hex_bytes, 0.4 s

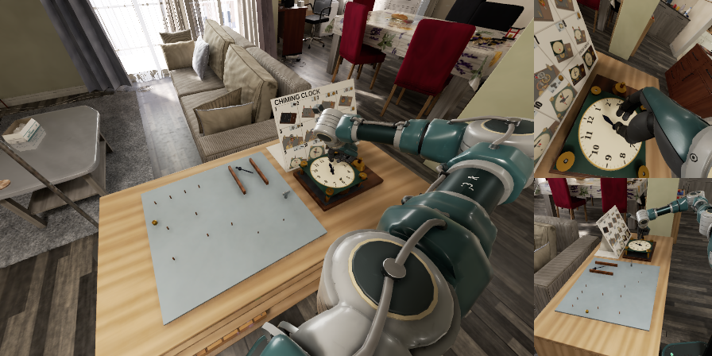R 247 508 562, -9 98 18, 95 4 30, 9, tips 15 37 123, 23 61 125, 6 60 124, -10 40 63, -21 40 57. Base. Head -49 47. Camera 639, 0 73 68, 100 0 0

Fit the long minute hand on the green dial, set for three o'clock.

85B7F28158207F5465E3F8017EA81080280A8018008028118017FF8347F6804826800800800800800
